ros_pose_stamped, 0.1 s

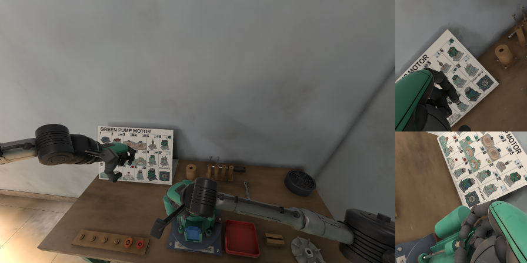R 334 98 211, 0 -1 -100, 71 70 -1, 5, tips 16 33 105, 21 61 107, 7 45 76, -10 41 69, -21 39 62. L 388 281 317, 1 -1 -100, -99 15 -1, 21, tips 17 -22 106, 17 -72 107, 7 -43 74, -10 -40 66, -21 -39 60. Base. Camera 98 10 692, 82 9 -57, 11 -99 0
right_pose: {position: {x: 0.3345, y: 0.0981, z: 0.2109}, orientation: {x: 0.384, y: 0.923, z: -0.005, w: 0.003}}
right_gripper: {position: 0.0050}
right_thumb: {thumb_x: 0.0164, thumb_y: 0.0330, thumb_z: 0.1050}
right_index: {index_x: 0.0205, index_y: 0.0614, index_z: 0.1070}
right_middle: {middle_x: 0.0068, middle_y: 0.0446, middle_z: 0.0764}
right_ring: {ring_x: -0.0097, ring_y: 0.0407, ring_z: 0.0686}
right_little: {little_x: -0.0214, little_y: 0.0393, little_z: 0.0621}
left_pose: {position: {x: 0.3883, y: 0.2808, z: 0.3167}, orientation: {x: -0.652, y: 0.758, z: -0.005, w: 0.000}}
left_gripper: {position: 0.0207}
left_thumb: {thumb_x: 0.0165, thumb_y: -0.0216, thumb_z: 0.1061}
left_index: {index_x: 0.0167, index_y: -0.0716, index_z: 0.1073}
left_middle: {middle_x: 0.0067, middle_y: -0.0431, middle_z: 0.0737}
left_ring: {ring_x: -0.0099, ring_y: -0.0403, ring_z: 0.0662}
left_little: {little_x: -0.0214, little_y: -0.0394, little_z: 0.0596}
base: {forward: 0.0000, left: 0.0000, turn_left: 0.000}

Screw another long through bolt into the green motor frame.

right_pose: {position: {x: 0.3347, y: 0.0981, z: 0.2111}, orientation: {x: 0.384, y: 0.923, z: -0.005, w: 0.003}}
right_gripper: {position: 0.0022}
right_thumb: {thumb_x: 0.0078, thumb_y: 0.0346, thumb_z: 0.1050}
right_index: {index_x: 0.0283, index_y: 0.0578, index_z: 0.1070}
right_middle: {middle_x: 0.0068, middle_y: 0.0446, middle_z: 0.0757}
right_ring: {ring_x: -0.0097, ring_y: 0.0407, ring_z: 0.0682}
right_little: {little_x: -0.0212, little_y: 0.0394, little_z: 0.0617}
left_pose: {position: {x: 0.3884, y: 0.2807, z: 0.3167}, orientation: {x: -0.652, y: 0.758, z: -0.004, w: 0.000}}
left_gripper: {position: 0.0213}
left_middle: {middle_x: 0.0067, middle_y: -0.0439, middle_z: 0.0732}
left_ring: {ring_x: -0.0099, ring_y: -0.0400, ring_z: 0.0655}
left_little: {little_x: -0.0209, little_y: -0.0395, little_z: 0.0590}
base: {forward: 0.0002, left: -0.0002, turn_left: -0.001}
